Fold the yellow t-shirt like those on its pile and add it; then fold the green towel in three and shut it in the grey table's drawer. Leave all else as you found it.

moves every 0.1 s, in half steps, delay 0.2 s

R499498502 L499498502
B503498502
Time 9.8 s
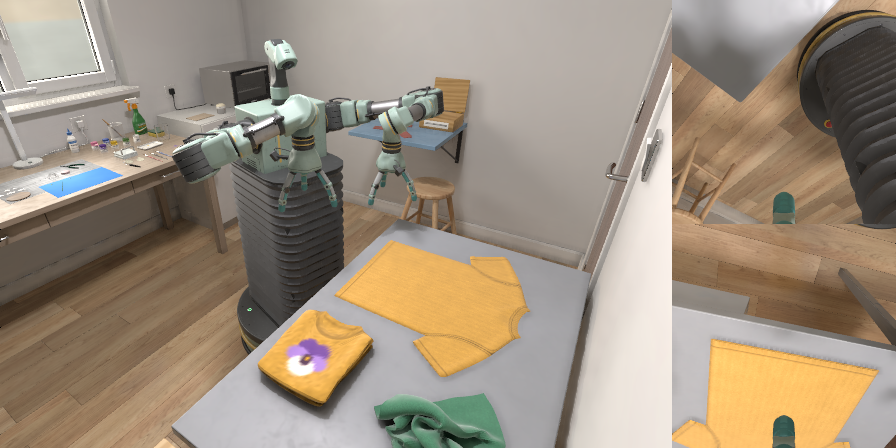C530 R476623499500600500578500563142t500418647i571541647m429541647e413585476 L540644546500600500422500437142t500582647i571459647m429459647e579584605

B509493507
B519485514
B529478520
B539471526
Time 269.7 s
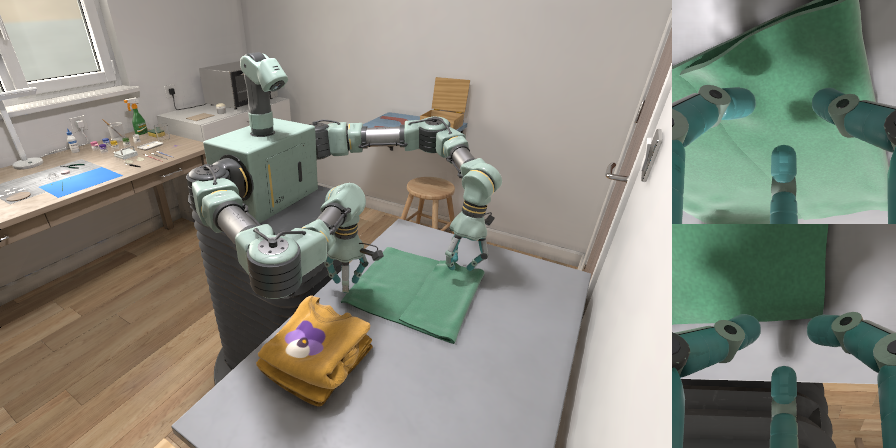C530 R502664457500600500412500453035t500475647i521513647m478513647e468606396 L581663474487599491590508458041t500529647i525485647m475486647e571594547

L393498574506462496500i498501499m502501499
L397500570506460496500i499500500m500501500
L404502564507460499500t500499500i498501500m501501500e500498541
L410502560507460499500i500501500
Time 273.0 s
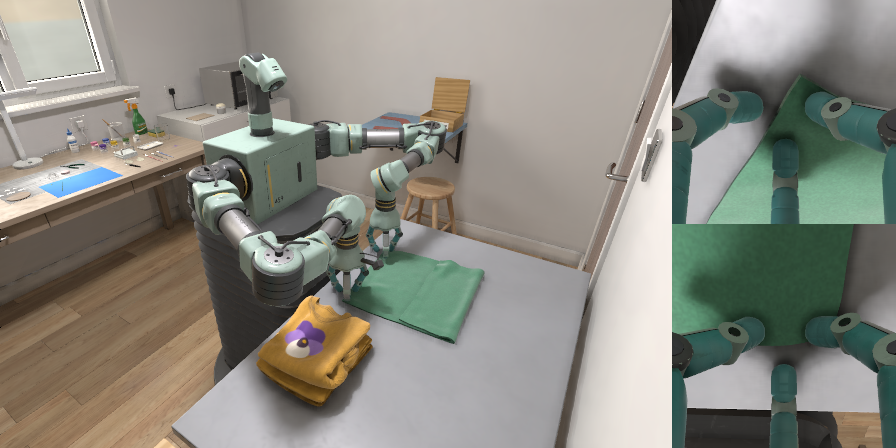C530 R503673458501600500411501454028t500478646i519511646m481511646e470612397 L533673506501600500588499547028t500523646i519489646m481490646e572602561

R498504506t500515492i482490488 L493502495t500485493i482510488m520511487
R498502506m518492489 Lm520510487
Rt500514493i482491488 L494502498i482510488
R498504504 L496504498t500485492i481510487m521511486
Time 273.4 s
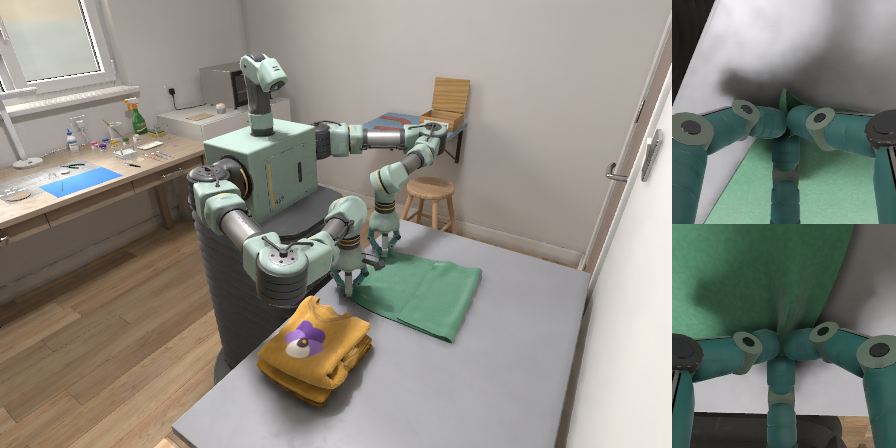C530 R504674460501600500412501453002t500489641i508504640m492502640e471612398 L532674505501600500588499547003t500511641i507497640m491496641e572602560

R498504504t500514492i481490487m519491487 L496504498m521511485
R498504504t500514492i480489487 Li481510486
L496504498t500484491m522511484
Rt500514492
Rt500515492
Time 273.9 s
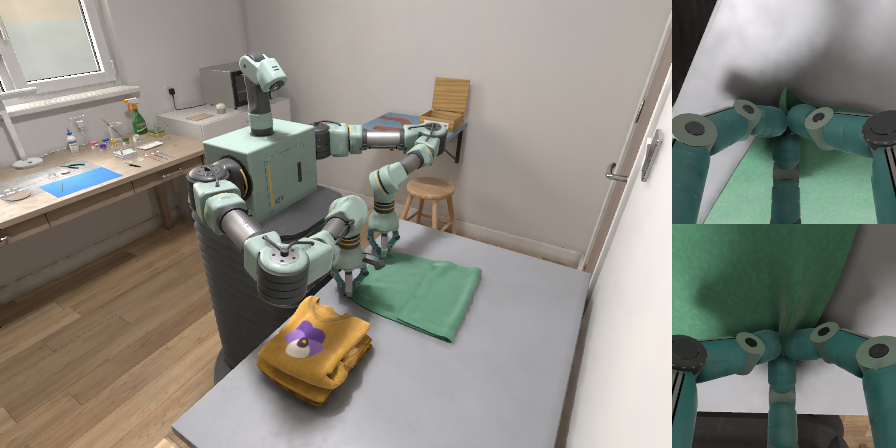C530 R504674460501600500411501454002t500490642i508504641m493503641e471612398 L531674504501600500588499547002t500511642i507497641m491497642e572602559

Rm520490486 L498504499
hold
Rt500515491i479488485
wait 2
R493494506502500505500 L495494502504502506500
R490484509505502509500 L491484505507502509500
R484476513508502512500 L486474507508502512500
R481472514510502513500t500516491m521490485 L483470510508502512500i480511485
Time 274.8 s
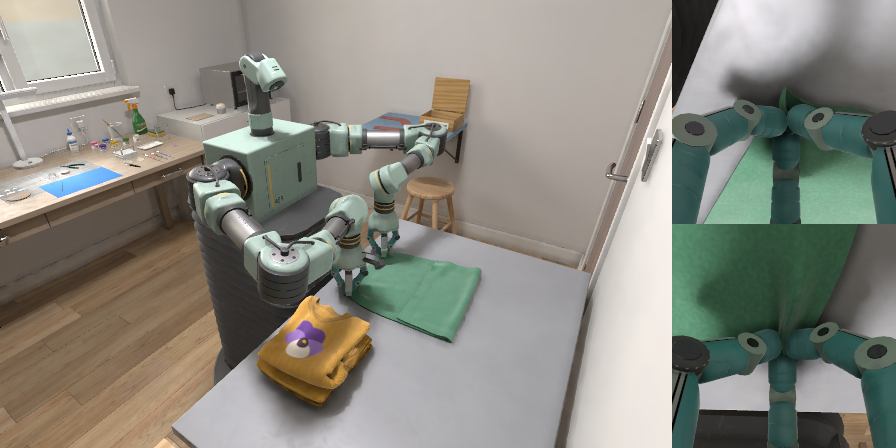C530 R504673461499600501411500454002t500491642i508504641m493503641e471612398 L531673504499600501589500546002t500511642i506497641m491496642e572602559

R477472514510502513500 L479472513510504513500t500484491
R474474515509504515500t500517490 L477476514511504515500
R471478518511504515500i478488484m521489484 L476478516511504515500m522512484
R469480522511504515500 L473478517511502515500t500484490i479512484
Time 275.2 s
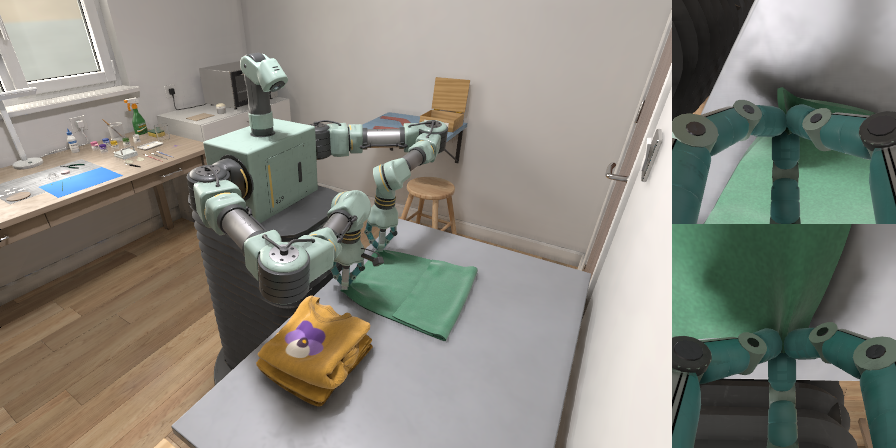C530 R501669463492600506411496455001t500491643i508504642m493503642e472611398 L528669506492599506589504545002t500510642i507497642m492496642e572600559

R465482527511502515500 L469480522511502515500m522512484
R461484527510502517500m522489483 L467484523511502515500t500484490
R457486530510502517500t500517489 L463486526510502517500
R457488530511502515500 L463488526511502515500
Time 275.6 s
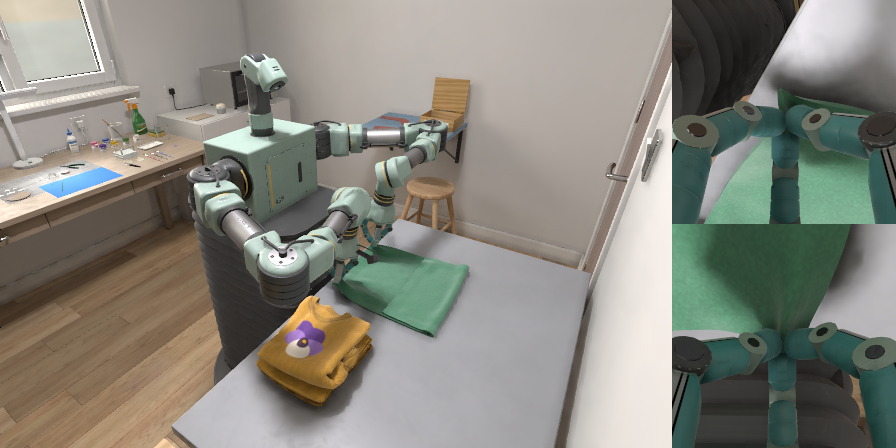C530 R496666467483598512411490456001t500491643i508504642m493503642e471612398 L524666509483598513589510544001t500510643i506496642m492497642e572600559

R468492524509502510500 L473492519508502512500
hold
hold
L497498501
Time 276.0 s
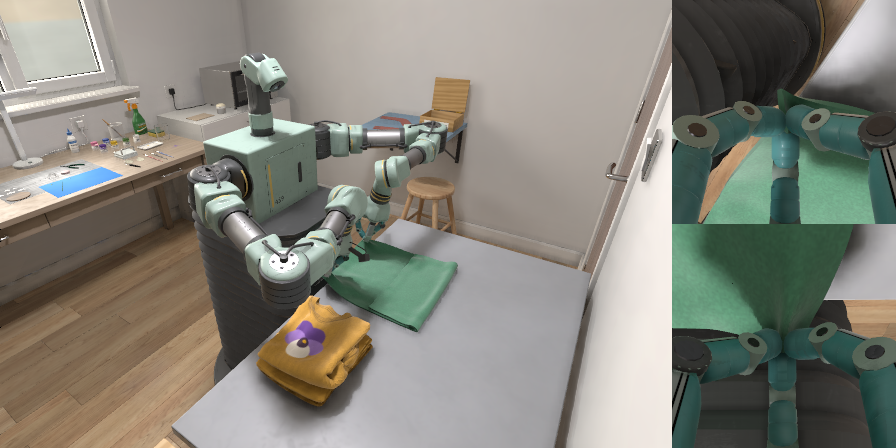C530 R489664471475595518411485456001t500491643i508504642m493503642e472615399 L518664513475595518589515544001t500510643i506496642m492497642e572601559

hold
hold
R507484494 L507484494
R521464485499500502500 L521464485
R539446475501500503500 L539446475501500503500
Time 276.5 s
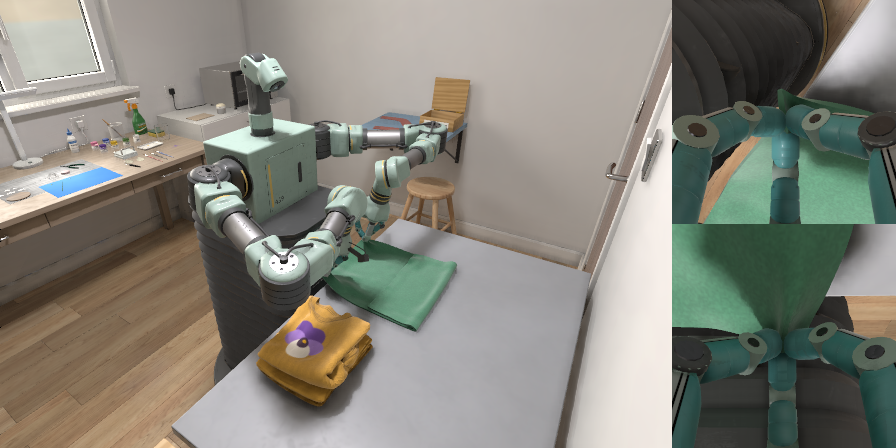C530 R489664472475595518411485457001t500491643i508504642m493503642e472616399 L518664513475595518589515544001t500510643i506496642m492497642e572601560

R545442471 L545442471
R550444469503500503500 L548444468503500503500
R551450467 L549450466503500503500
R552454463503500503500 L552454463503500503500
